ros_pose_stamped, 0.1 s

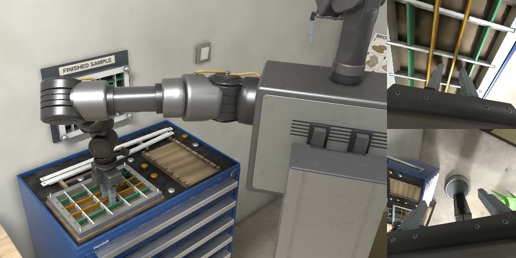R 488 12 497, 0 0 -100, 0 -100 0, 110. L 109 622 26, 0 0 -100, -55 -84 0, 34. Base. Camera -797 114 850, 85 22 -49, 26 -96 3
right_pose: {position: {x: 0.4882, y: 0.0117, z: 0.4972}, orientation: {x: -1.000, y: 0.001, z: 0.000, w: 0.001}}
right_gripper: {position: 0.1100}
left_pose: {position: {x: 0.1095, y: 0.6224, z: 0.0264}, orientation: {x: -0.959, y: 0.285, z: 0.000, w: 0.002}}
left_gripper: {position: 0.0344}
base: {forward: 0.0000, left: 0.0000, turn_left: 0.000}

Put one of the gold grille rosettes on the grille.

right_pose: {position: {x: 0.4885, y: 0.0117, z: 0.4970}, orientation: {x: -1.000, y: 0.001, z: 0.000, w: 0.001}}
left_pose: {position: {x: 0.1135, y: 0.6200, z: 0.0411}, orientation: {x: -0.963, y: 0.268, z: -0.009, w: -0.003}}
